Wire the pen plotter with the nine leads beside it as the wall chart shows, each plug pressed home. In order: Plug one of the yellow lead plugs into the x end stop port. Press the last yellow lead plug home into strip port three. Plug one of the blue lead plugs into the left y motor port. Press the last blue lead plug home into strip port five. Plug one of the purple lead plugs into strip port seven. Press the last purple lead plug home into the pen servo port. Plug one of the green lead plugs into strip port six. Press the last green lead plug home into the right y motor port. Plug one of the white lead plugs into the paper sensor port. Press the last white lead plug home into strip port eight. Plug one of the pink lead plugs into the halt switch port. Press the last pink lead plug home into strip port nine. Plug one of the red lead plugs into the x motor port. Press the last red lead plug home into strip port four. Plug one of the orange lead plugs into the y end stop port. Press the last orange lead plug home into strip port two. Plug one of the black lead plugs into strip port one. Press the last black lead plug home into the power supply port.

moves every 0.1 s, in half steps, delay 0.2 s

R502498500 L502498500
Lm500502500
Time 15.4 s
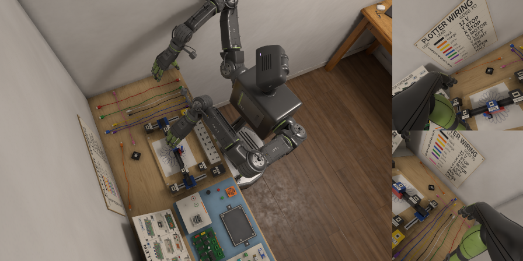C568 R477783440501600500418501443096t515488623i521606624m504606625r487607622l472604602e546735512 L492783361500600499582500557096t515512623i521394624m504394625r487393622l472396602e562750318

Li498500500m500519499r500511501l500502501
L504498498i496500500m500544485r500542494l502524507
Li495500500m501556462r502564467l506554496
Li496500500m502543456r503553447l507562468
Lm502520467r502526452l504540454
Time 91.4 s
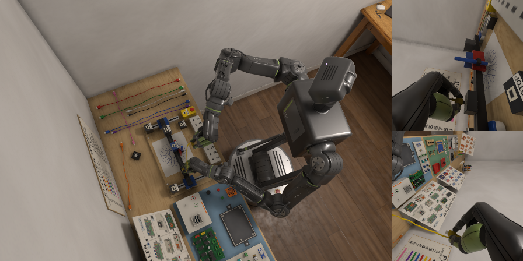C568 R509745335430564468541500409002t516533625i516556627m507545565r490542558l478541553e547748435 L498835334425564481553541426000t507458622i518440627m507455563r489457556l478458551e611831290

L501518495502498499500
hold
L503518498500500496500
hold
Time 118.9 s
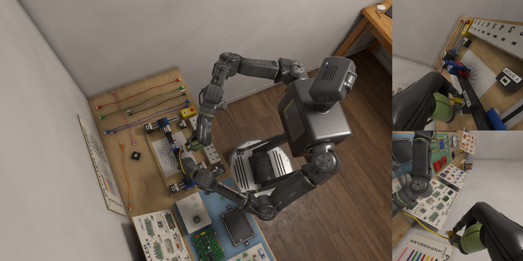C568 R504750334430564468541500409002t517533625i516556627m507544567r490542559l478541554e546752432 L497835334465593493536506407000t509459622i515439627m507455563r490457556l478459551e587808285

L498500501490504494500t507486495
L500500500t506486495i504524490
L502500499
Li502523491
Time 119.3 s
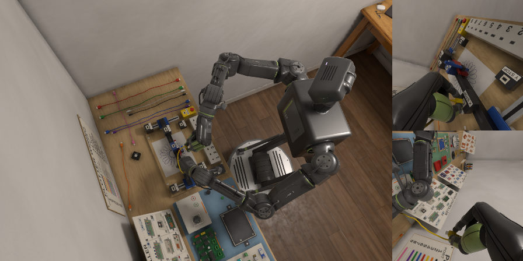C568 R504750333430564468542500409002t517533625i516556627m507544567r490542559l478541554e546752432 L497834334468594488534500406000t511461623i515440627m507455563r490457556l478459551e585806286

Li494514494
Lt504497500i495499501r500500501
Lt505503502i496496502m500501502r500501502l500500502
Lt506502501i498497501m500501504r500501503l501501503
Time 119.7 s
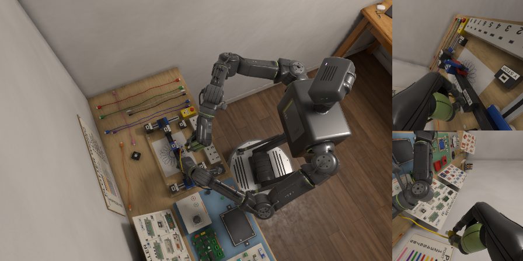C568 R504750333430564468542500409002t517533625i516556627m507544567r490542559l478541554e546752432 L497834334468594488534499406000t510454621i521456622m506455563r490457556l478459551e584805286

Rt500508498 Lt506507503i498495503m500501511r500502510l501502508
hold
Li499496502
Lt507499501i499496501
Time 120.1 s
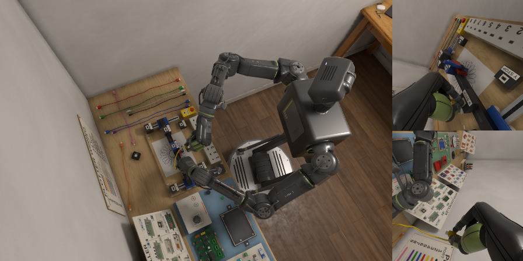C568 R503750333430564468541500409002t517533625i516556627m507544567r490542559l478541554e546752432 L497834334468594488533499406000t508459622i518456623m507456570r490459562l479460556e584805286

Lt507493499i500501500m500500499r500500499l500500499
Lt508488497i501505498m500500497r500500497l500500497
Li501504498
Lt507493499i500502499m500500497r500500497
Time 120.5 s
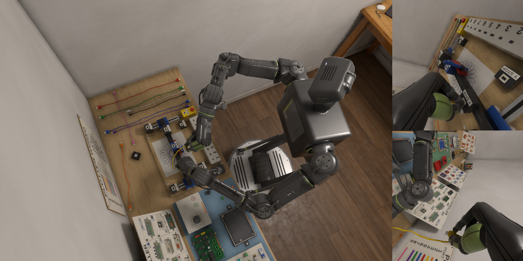C568 R504750333430564468541500409002t516533625i516555627m507544567r490542559l478541554e546752432 L497834334468594488533499406000t508458623i518456623m507456573r490459566l479461559e584805286

Lt508486495i502513494m500500497r500500497l500499498
Lt508486495m500500497r500500497l501499498
Lt507499501i499498501m500500497r500500497l501499498
Lt507500501i499495502m500500499r500499499
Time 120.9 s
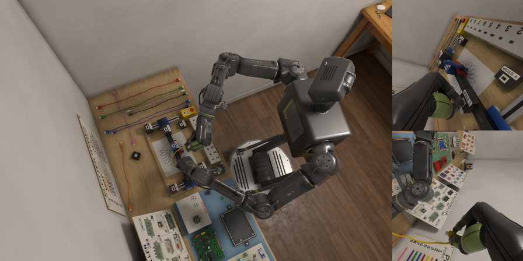C568 R504750333430564468541500409002t516533625i516555627m507544567r490542559l478541554e546752433 L497834334468594488533499406000t508455622i518456623m507456569r490459562l479460555e584805286

Lt507501502i499495502m500500502r500500501l500501502
Lt507502502i499494502m500500504r500500503l500501503
Lm500500505r500501504l500501504
Lr500500504
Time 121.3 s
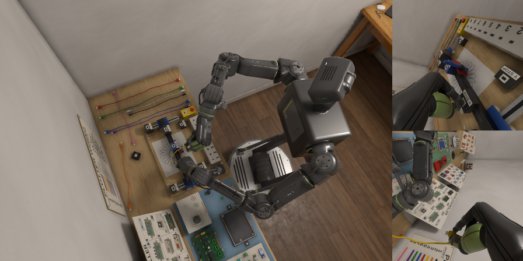C568 R504750333430564468541500409002t516533625i516555627m507544567r490542559l478541554e546752433 L497834334468594488534499406000t508456623i518454624m507456569r490459561l479460555e584805286

Lm500500503l500500502
Li499497501
Rt500509498i501491497m500500499 Lt507504501i500494502l500500501
L502494503t507511501i499487502
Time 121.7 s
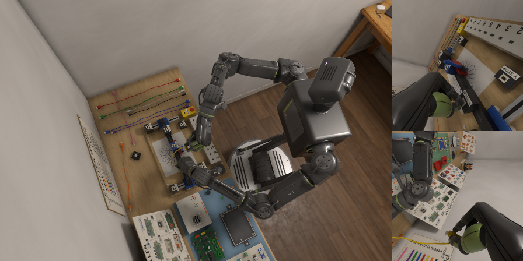C568 R504750333430564468541500409002t516533625i516555627m507544567r490542559l478541554e546752433 L497834334468594488534499406000t508456624i517453624m507456573r491459565l479461559e584805286

Rt500510497r500500499 L506492503t507518501i499480502
Rm500500499l501500499 L512488505t505517501i498480501
R505494501e502492503 L520484507499498503500t501511500i499488499
R506488503t501509498i502490497e502486499 L527478510500498507500i499494499
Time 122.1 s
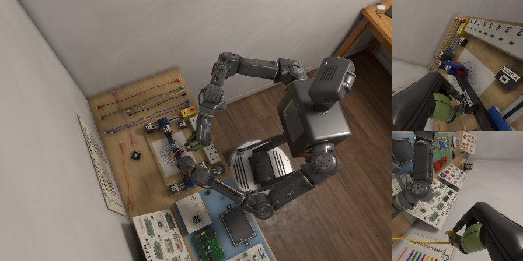C568 R503750333430564468541500409001t516533625i516556627m507544566r490542559l478541554e546752432 L497834334468594488533499406005t514468625i517440627m507456574r491459566l479461559e584805286

R509480504 L532472511497498511500
R512476505 L536466514495498515500
R515470505 L539460514492496521500
R513468506 L543456514490494527500i499500500
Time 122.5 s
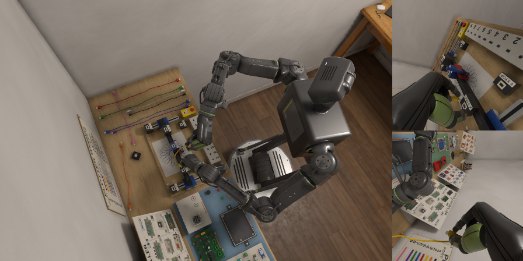C568 R504747334430564468541500409001t516534625i516556627m507544566r490542558l479541553e547749433 L503829336462592486535500406017t514475624i516431626m507456574r491459566l479461559e587806283

R515466505 L540456513489494529500t500499500
R515466505 L535456512488496530500
R513468506 L526460508487496526500
R510472506 L513464502490496522500
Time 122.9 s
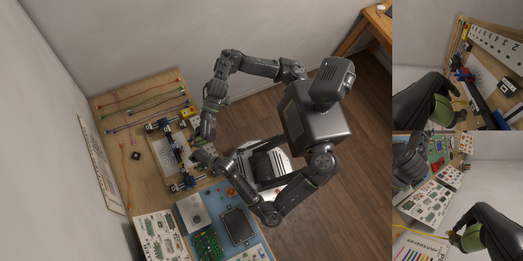C568 R507741334430564468541500409001t516534625i516556627m507544566r490542558l479541553e547746433 L510820338446581478539500408017t514475624i515431626m507456574r491459566l479461559e593808278

R509478504 L499474498491496517500
R509482504 L490486494496498509500
R506486503 L488494495498500504500
hold
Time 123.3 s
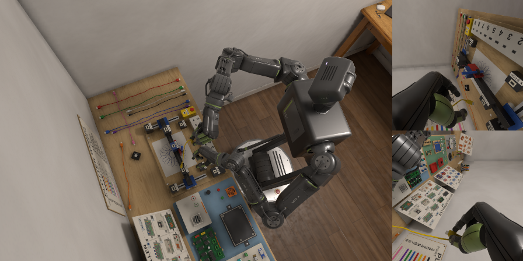C568 R509736335430564468541500409001t516534625i516556627m507544566r490542558l479541553e548743432 L512813338435570471541500409016t515475624i515431626m507456574r490459566l479461559e594808277

hold
hold
hold
hold
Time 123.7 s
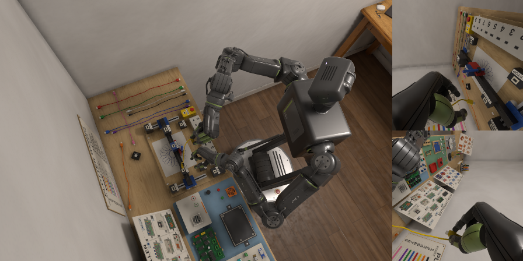C568 R509734335430564468541500409001t516534625i516556627m507544566r490542558l479541553e549742432 L510813337435569470541500409016t515475624i515431626m507456574r490459566l479461559e594808277

hold
hold
hold
hold
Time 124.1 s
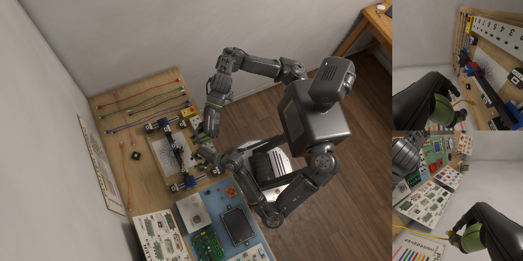C568 R509734335430564468541500409001t516534625i516556627m507544566r490542558l479541553e549742432 L510813337435569470541500409016t515475624i515431626m507456574r490459566l479461559e594808277

hold
hold
hold
hold
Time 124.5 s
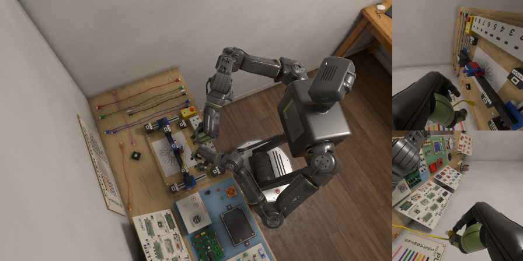C568 R509734335430564468541500409001t516534625i516556627m507544566r490542558l479541553e549742432 L510813337435569470541500409016t515475624i515431626m507456574r490459566l479461559e594808277

hold
hold
hold
hold
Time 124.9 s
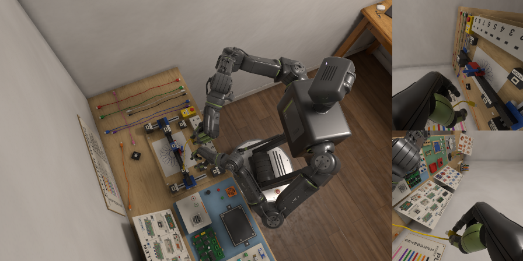C568 R509734335430564468541500409001t516534625i516556627m507544566r490542558l479541553e549742432 L510813337435569470541500409016t515475624i515431626m507456574r491459566l479461559e594808277

L497506499499506503500
L492514498500514504500
L488524495499520505500
L484528496496522505500
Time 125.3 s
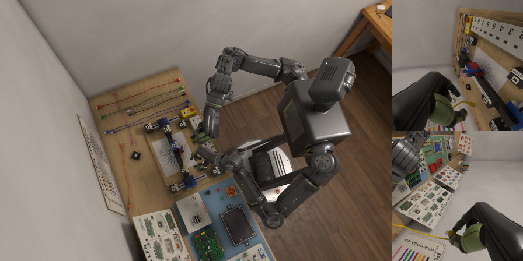C568 R509734335430564468541500409001t516534625i516556627m507544566r490542558l479541553e549742432 L509814337433569472538500408016t515475624i515431626m507456574r490459566l479461559e594808276

Rt502509497i501490497 L478532494490524503500
L472528496482522501500
L474520499472516496500
L481512504463508492500
